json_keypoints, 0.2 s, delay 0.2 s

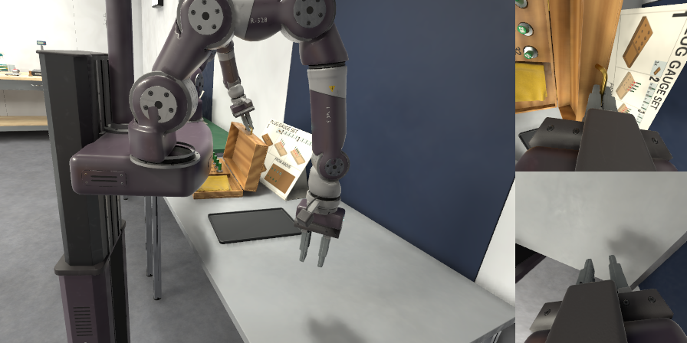R 379 -219 156, -1 0 -100, 87 -50 -1, 29. L 333 654 250, 43 7 -90, 89 14 43, 8. Base. Camera 136 -800 562, 16 93 -34, 99 -14 9
{"right": {"points": [379.6, -219.1, 275.9, 357.3, -206.8, 156.0, 400.2, -231.4, 155.7]}, "left": {"points": [281.4, 646.1, 358.0, 345.3, 656.1, 256.0, 320.5, 652.2, 243.9]}, "base": [0.0, 0.0, 0.000]}

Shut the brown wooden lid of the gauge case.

{"right": {"points": [379.0, -218.8, 276.2, 356.8, -206.4, 156.3, 399.7, -231.1, 156.0]}, "left": {"points": [248.1, 640.5, 363.4, 309.7, 650.2, 260.0, 285.9, 646.2, 248.9]}, "base": [0.1, -0.1, 0.000]}
